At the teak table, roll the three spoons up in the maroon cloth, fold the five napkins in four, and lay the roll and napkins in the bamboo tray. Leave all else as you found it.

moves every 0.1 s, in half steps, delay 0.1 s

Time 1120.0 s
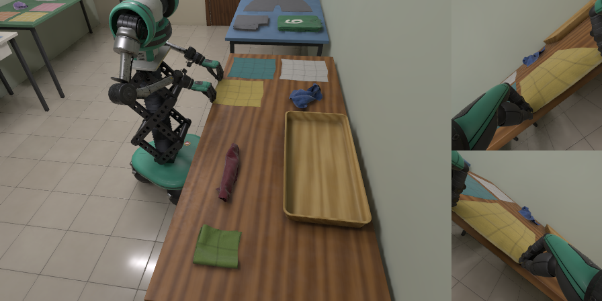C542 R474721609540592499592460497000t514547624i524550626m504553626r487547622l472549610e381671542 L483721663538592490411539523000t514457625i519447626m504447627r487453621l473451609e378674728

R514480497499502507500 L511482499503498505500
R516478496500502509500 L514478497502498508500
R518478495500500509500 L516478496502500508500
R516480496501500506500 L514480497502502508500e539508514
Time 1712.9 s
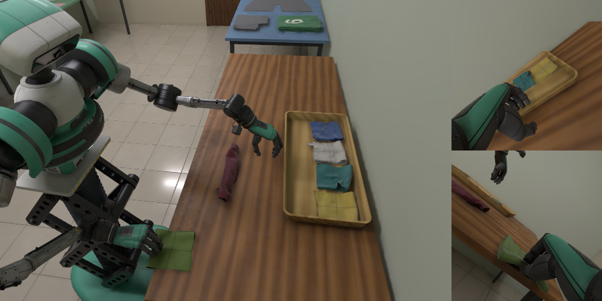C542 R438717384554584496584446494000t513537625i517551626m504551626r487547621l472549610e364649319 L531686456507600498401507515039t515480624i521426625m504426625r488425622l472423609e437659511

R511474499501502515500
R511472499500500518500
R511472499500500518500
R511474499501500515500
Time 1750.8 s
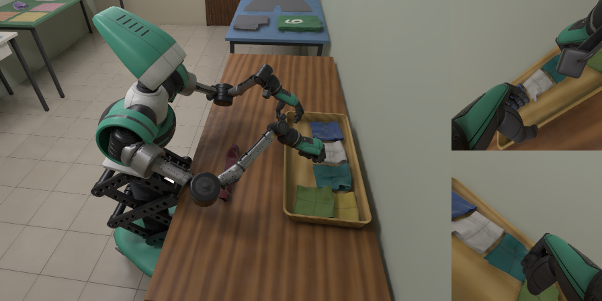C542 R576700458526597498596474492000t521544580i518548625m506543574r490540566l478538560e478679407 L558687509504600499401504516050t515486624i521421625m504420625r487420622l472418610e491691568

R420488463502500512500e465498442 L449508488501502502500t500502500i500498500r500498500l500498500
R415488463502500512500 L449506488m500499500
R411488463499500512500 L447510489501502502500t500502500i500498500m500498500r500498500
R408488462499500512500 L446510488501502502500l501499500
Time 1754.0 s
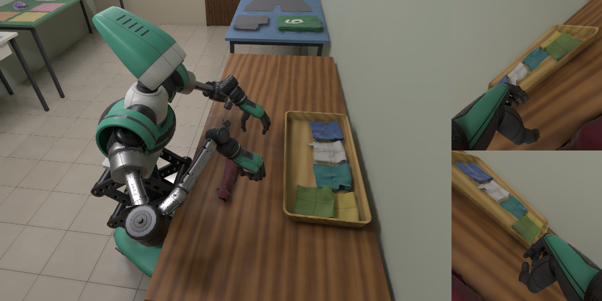C542 R516694434501600500600499492020t518529616i517576629m505552606r490541592l478536576e442672370 L523694501502600500402501520065t515493624i521413625m504413625r487412622l472410609e486693577

Rt499480499i503517496m500526503r500538507l496551506
Rt500492498m500511499r500519498l499525495
Rr500508498l501508496
Rl500505498
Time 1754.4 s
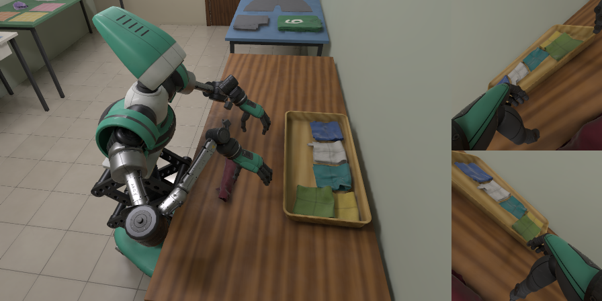C542 R516694434501600500600499492096t515489623i521604625m504603625r488601623l472598605e442672370 L523694501502600500402501520065t515493624i521413625m504413625r487412622l472410609e486693577

R500502500l500504498 L500500500
hold
Re491490500 Le489492506
Re487484500 L500502500e482484509
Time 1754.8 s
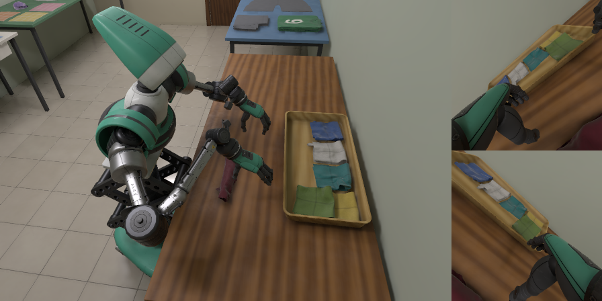C542 R516694434501600500600499492096t516488623i521606624m503607625r488607622l472604603e442672370 L523694501502600500402501520065t515493624i521413625m504413625r487412622l472410609e486693577

Re485478501 Le478478514
R496504502e485478501 Le478478514
R500502500e483474502 Le475474513
Re481470503 Le472468515
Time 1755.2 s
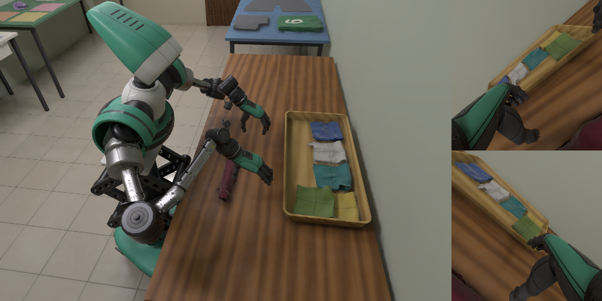C542 R516694434501600500600499492096t516488623i521606624m504607625r488607621l472605602e439668371 L523694501501600500402501520065t515493624i521413625m504413625r487412622l472410609e483689578

R500502500e480468506 Le470464516
Re480466506 Le469462514
Re480464506 Le469460514
Re482462505 Le469460514
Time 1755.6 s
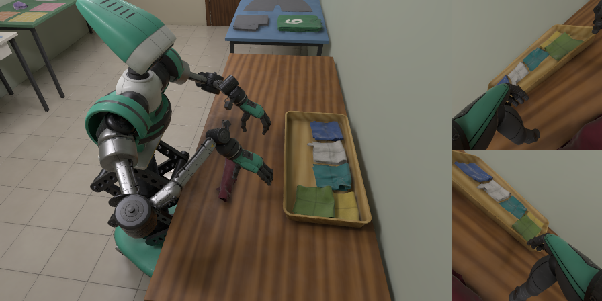C542 R516694434501600500600499492096t516488623i521606624m504607625r488607621l472605602e436662372 L523694501501600500402501520065t515493624i521413625m504413625r487412622l472410609e477682581

Re483462507 Le470460511
Re483464507 Le472460510
R498500501e486464507 Le473458509
Re486466507 L498500501e475458508
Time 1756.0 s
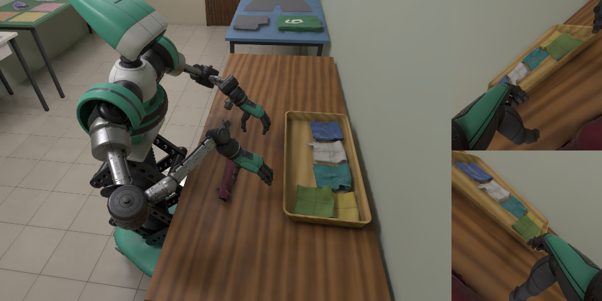C542 R516694434501600500600499492096t516488623i521606624m504607625r488607621l472605602e433654373 L523694501501600500402501520065t515493624i521413625m504413625r487412622l472410609e471673583

Re489466508 Le476460506
Re489466508 Le478462505
Re490468507 Le481464503
R500498500e492472506 Le483468502
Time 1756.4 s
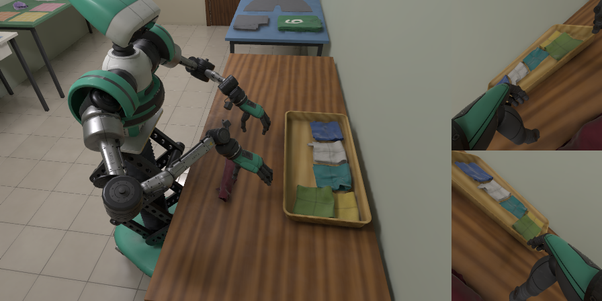C542 R516694434501600500600499492096t516488623i521606624m504607625r488607621l472605602e430647375 L523694501501600500402501520065t515493624i521413625m504413625r487412622l472410609e467665584

Re492476506 L500498500e485472501
Re494480505 Le489476501
Re496484505 Le492480502
hold
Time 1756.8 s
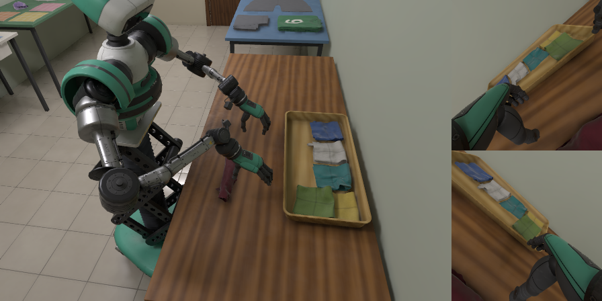C542 R516694434501600500600499492096t516488623i521606624m504607625r488607621l472605602e429642376 L523694501501600500402501520065t515493624i521413625m504413625r487412622l472410609e464659584

R500496500e496490502 L500496500e496490500
hold
hold
hold
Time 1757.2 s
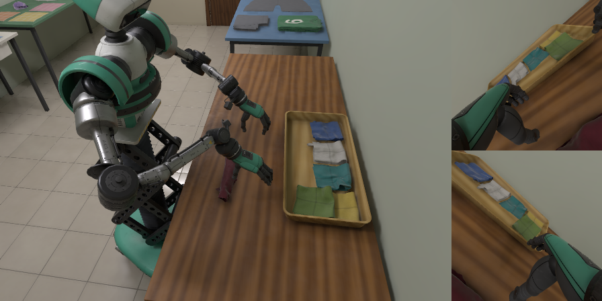C542 R516694434501600500600499492096t516488623i521606624m504607625r488607621l472605602e429640377 L523694501502600500402502520065t515493624i521413625m504413625r487412622l472410609e463657584

R500498500 L500498500
hold
hold
hold
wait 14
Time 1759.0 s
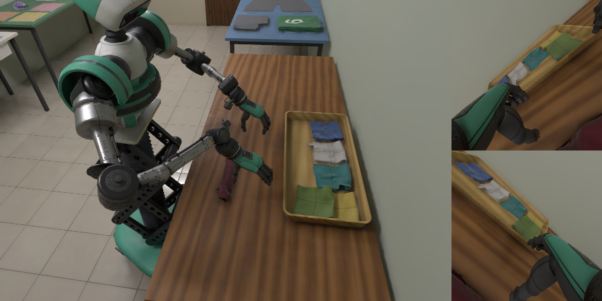C542 R516694434501600500600499492096t516488623i521606624m504607625r488607621l472605602e429640377 L523694501501600500402501520065t515493624i521413625m504413625r487412622l472410609e463657584

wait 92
R500502500 L500502500
R498512501e492532506 L500512500e486532491
R498530501e485570515 L500530500e474568480
R498548501e482596518 L498548501e466594473
R502550499e483598520 L500550500500500500500e467594472
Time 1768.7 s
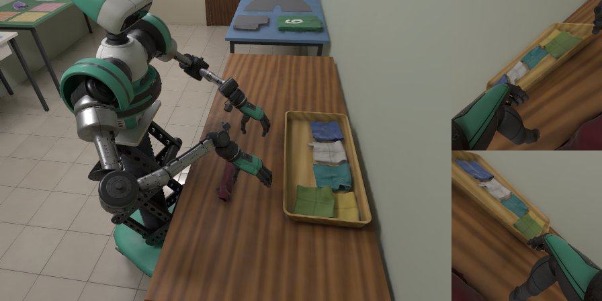C542 R515698434501600500600499492096t516488623i521606624m504607625r488607621l472605602e427647378 L523698501501600500402501520065t515493624i521413625m504413625r487412622l472410609e461663582

R502542499e486594521 L500542500e472588472
R500524500e488580520 L500524500e475574470
Re490552519 Le479548473
R500496500
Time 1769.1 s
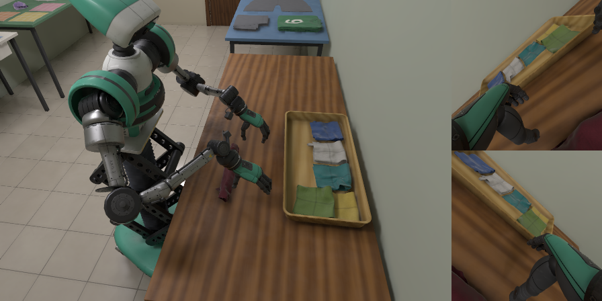C542 R516706434501600500600499492096t516488623i521606624m504607625r488607621l472605602e424665382 L523706501501600500402501520065t515493624i521413625m504413625r487412622l472410609e455681576

hold
hold
hold
hold
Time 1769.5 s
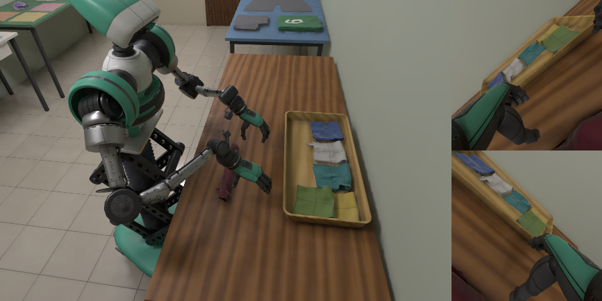C542 R516705434501600500600499492096t516488623i521606624m504607625r488607621l472605602e424668383 L523705501501600500402501520065t515493624i521413625m504413625r487412622l472410609e453683574

hold
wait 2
R494500501t499503501i500497501m500496500r500497500l500498501 L496500500
R488500502t499506502 L490500498i500501500m500501500r500501500l500501500
R477502503i500496501m500494500r500495500l500497502 L480502497500502500500
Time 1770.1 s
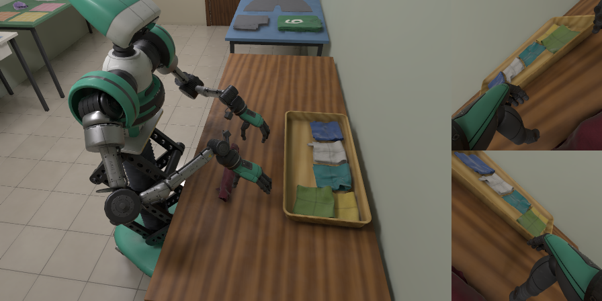C542 R515705434501600500600499492096t515488623i521605624m504606625r488606622l472604602e423668383 L523705501501600500402501520065t515493624i521413625m504413625r487412622l472410609e453683574

R467502506t500506501i500494501m500494501r500495500 L470502495t500499500l500501500
R458502506500502500500t500505500i500494500m500494500r500495500 L463502494500502500500r500501500
R454502506t500504500i500495500m500494500r500495500l500497502 L461504494500502500500r500501500l500501500
R452504507t500504500i500497500m500495500r500495500l500497502 L458504493i500501500m500501500
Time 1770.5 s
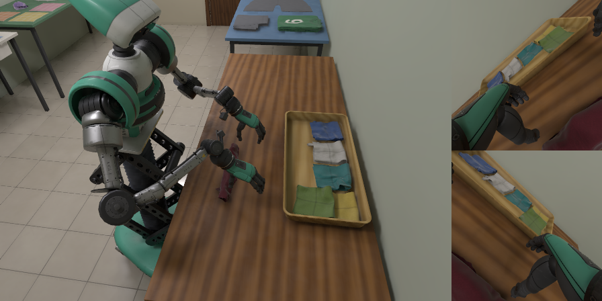C542 R509706434501600500600499492087t515496625i521598626m504598625r488600621l472601604e419667381 L518706500501600500402501521064t515493624i521414625m504414625r487413622l473412609e451684575

R452506507501502502500t500504500i500496500m500495500r500495500l500495503 L458506493500502500500r500501500
R454506506t500505500i500496500m500495500r500495500l500493503 L458506493501504502500t500495500i500503500
R456506507t500504500i500496500m500495500r500495500 L463506494t500498500i500501500m500501500r500501500l500501500
R464508505t500504500i500496500m500495500r500495500l500494502 L469508496t500495500i500502500m500502500r500501500
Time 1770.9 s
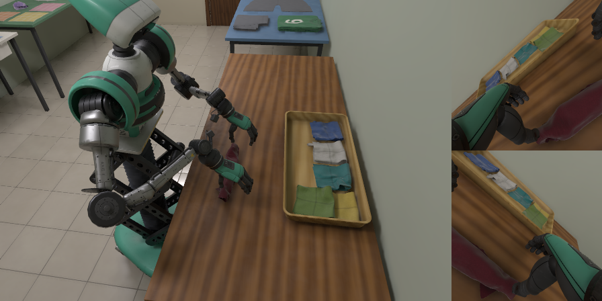C542 R500707436501600500600499490076t515501625i521593626m504592625r488594621l472595607e413665379 L509707498501600500403502523062t515492624i521415625m504414625r487414622l473412609e446685577

R471510506t500504500i500496500m500495500r500495500l501495502 L476508497t500501500i499500500m500501500
R481512503t500504500i500496500r500496500 L481512499
R486516503t500504500i500496500r500496500l500497500 L486516498i500499500
R489522501i500499500r500498500 L488522499
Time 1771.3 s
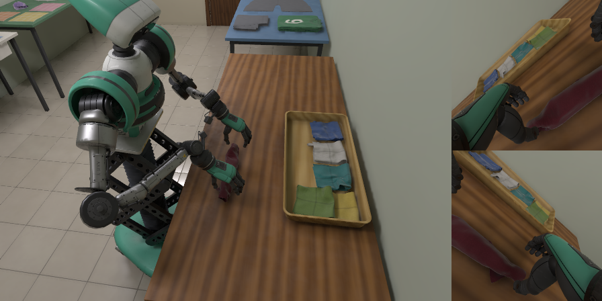C542 R494709437501600500600499490066t515506624i521588626m504586625r488588621l473589609e409663377 L504709498501600500403501523059t515490624i521416625m504416625r487415622l473413609e444685578

R489524501t500506500i500497500m500498500r500498500 L490524498
R492522502t500500499i500501500m501500500 L493520499
R496514502t500504500i500497500m500498500 L496514500
R498508501t500499500i500499500m500499500 L498508501
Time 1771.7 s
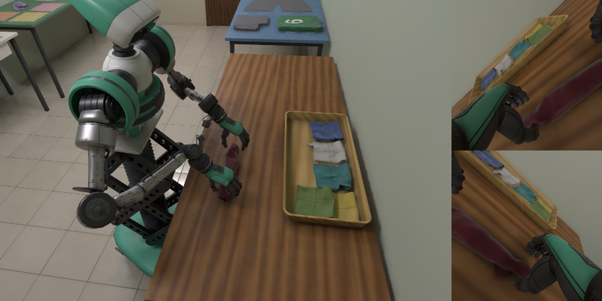C542 R492713437501600500600499490060t515510624i521585626m504585625r488585621l472587609e407664378 L502713497501600500403501523060t515490624i521416625m504416625r487415622l473413609e441686578

hold
hold
hold
R500504500 L500502500
R500508500 L500506500
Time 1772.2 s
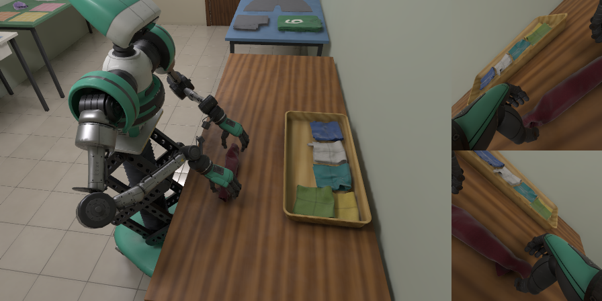C542 R491714437501600500600499490059t515510624i521584626m504584625r488585621l472587609e407664378 L502714497501600500403501523060t515490624i521416625m504416625r487415622l473413609e441686579

R500512500 L501514502
R500516500 L499518503
R499520503 L499520503
R499522503 L499520503
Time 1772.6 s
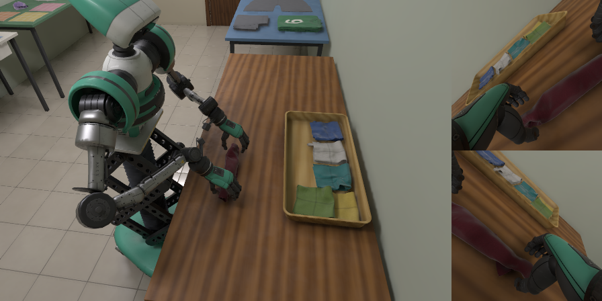C542 R492716437501600500600499490059t515510624i521584626m504584625r488585621l472587609e407665378 L502716498501600500403501523060t515490624i521416625m504416625r487415622l473413609e440686579

R500522500 L499522503
R500520500 L501520502
R498516501 L500516500
R500510500 L500510500
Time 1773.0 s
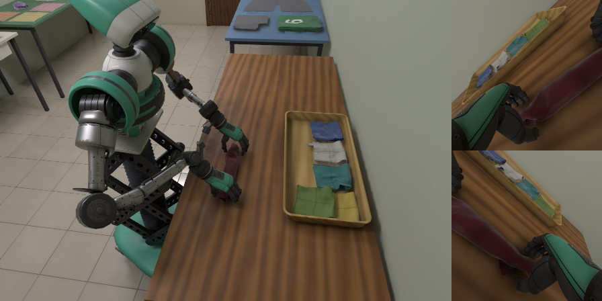C542 R492721437501600500600499490059t515510624i521584626m504584625r488585621l472587609e406666379 L502721498501600500403501523060t515490624i521416625m504416625r487415622l473413609e439686580

R500504500
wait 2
Rt500502500r500498500l500498500 Lt500497500i500502500m500501500r500502500l500502500
Rt500508500i500497500m500498500r500496500l500496500 Lt501490500i500505500m500503500r500504500l500504500
Rt501517499i500492500m500496500 Lt501480498i500510499m501505499l500503500
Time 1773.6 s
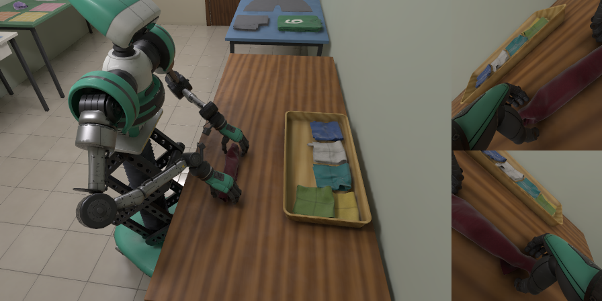C542 R491722437500600500600500490059t515509624i521584626m504584625r488584621l472586609e406667380 L502722498501600500403501523059t515490624i521416625m504416625r487416622l473415609e438686580

Rt502526496i500487499m500493499r500496500l500496500 L500502500499500498500t502473495i500514498m501508498r500504500l500503500
R502504499499500498500t502527495i500486498m500491499 Lt502476495i500513499m500509499r500508500l500507500
Rt501517496i500489498m500491499r500496500l500496500 Lt499510502i500498501m500501501r500502500l500503500
Rt499485503i500504501m500499501 Lm500500502r500502500l500502500
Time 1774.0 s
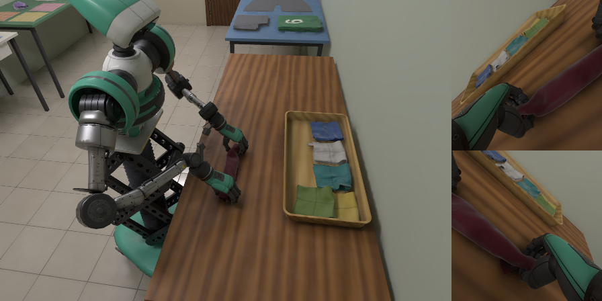C542 R492722437501600500600499490023t517535621i521571624m504576624r488580621l472581609e406667380 L502722498501600499403502523020t517463620i521431624m504425624r487423622l473421609e438686580

R498500501t498482504i501506501m500500501r500496500l500496500 Lt498516503i500493501m500500501r500501500l500501500
Ri501508502 Lt499508501i500498500m500502500
R500502500500500500500i500501500m500498500r500496500l500497500 Lt500502500i500503500m500503500r500503500l500502500
Ri500498500m500498500 Lt500498500i500501500m500501500r500506500l500505500
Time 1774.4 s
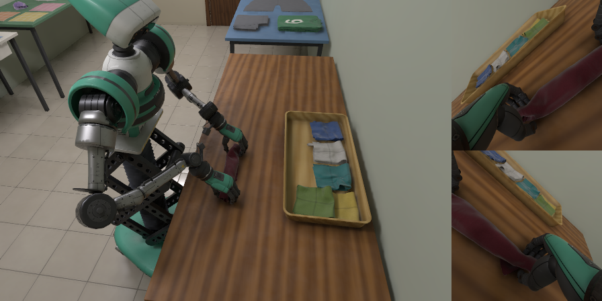C542 R492722437501600500600499490036t515524624i521576626m504574625r488576622l472577609e406667380 L502722498502600499403502523040t515479624i521424625m504425625r488424622l473423609e438686580

Rt500498501i500497500m500498500l500497500 Lt500492499i500504500m500502500l500505500
R497502499499500498500t500502500i500498500r500497500 Lt501484497i500507499m500503499r500504500l500504500
Rt501511498i500494499m500497499r500496500l500496500 L500502500501500497500t501482496i500508498m500504498r500502500l500502500
Rt501518496i499490498m500495499 Lt502480494i499511497m500507498r500503500l500503500
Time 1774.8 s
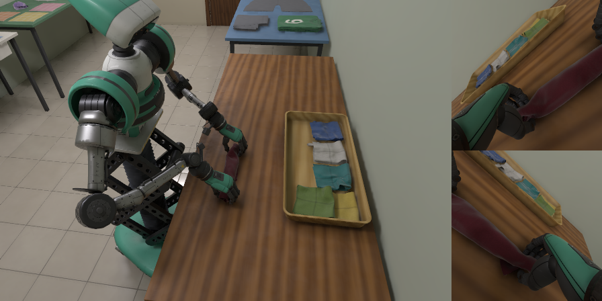C542 R491722437502600500600498490033t515525624i521573625m504572625r488572621l472574609e406667380 L502722498502600499403502523025t515469623i521430625m504428625r488430622l472428609e438686580

Rt501519495i499490498m500495499r500496500l501496500 Lt502484495i499510498m500507499r500504500l500504500
Rt501515495i500491498m500494499r500496500l501496500 Ll500504500
Rt501512496i500492498m500494499r500495500l500495500 Lt500493498i500506499m500505500r500504500l500504500
Ri500493498m500494499r500495500l500495500 Lt500494498i500507498m500505499r500504500l500504500
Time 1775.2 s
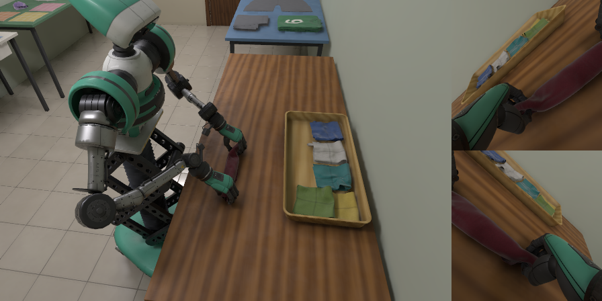C542 R491722437502600500600498490005t517544619i521562623m504566624r488567621l473569609e405667380 L502722498503600500403503523003t517454618i520438623m504434624r488434622l472432609e438686580

R500500500501500497500l500496500 L501500502499500498500r500504500l500504500
Rt501507498i500493499m500496500r500497500l500496500 Lt500493497i500508498m500504499r500503500l500503500
Rt501508497i500492498r500497500 L498500501t500492497r500503500l500503500
Rm500496499l500497500 L498500501499500498500i500509498m500504500
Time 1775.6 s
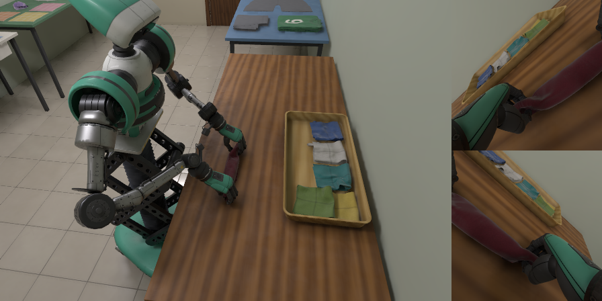C542 R492722437504600500599496490001t517546619i521561624m504562624r488562622l472564609e405666379 L502722498503600499403503523001t517454619i521438624m504438623r488438622l472436609e438686580

R498500501499500498500t501510496i499490497m500495498r500497500l500497500 L500500500t500491497
Li500510497m500504499r500502500l500501500
Lt500490496i500511497m500505499r500502500l500502500
Rt501511496i500489497m501495499r500498500l500499500 Lt500489496r500502500
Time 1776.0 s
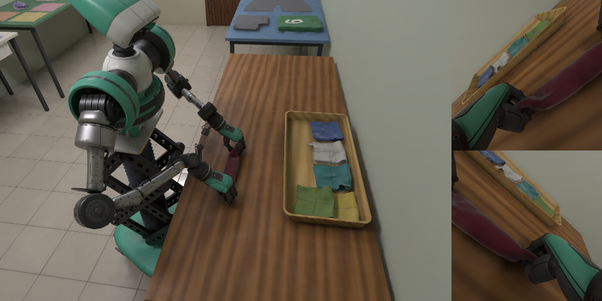C542 R491722437504600500599496490000t517546620i521561624m504560624r488559622l472561609e405666379 L502722498504600499403504523000t517453620i521438624m504439624r488440622l472438609e437686581

R500500500499500498500 L500500500499500498500
Rl500499500 Lt500488495i499512496m500505498r500502500l500502500
Rt501512495i499488496m500494498r500498500l500498500 L498500501i499513496m500506498r500502500
Rt501513494
Lt500487494l500501500
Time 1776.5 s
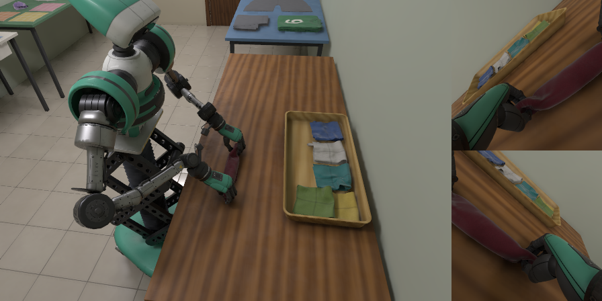C542 R491722437505600499599495490000t517546620i521561625m504560625r488557622l472559609e404666379 L502722498505600498403505523000t517453620i521438625m504440625r488443622l472441609e437686581

Ri500487496m500494498 Li499514495r500501500
Ll500501500
Rr500499500l501499500
Rt501514494i499487495m501494497
hold
Lm501506498
hold
Lr500501500
hold
Rt501518491i499484494m500493497 Lt501483491i500517494m500507497
R501498497t501519491m500492497 L500498500t501482491
R501496497 L503494501499500498500
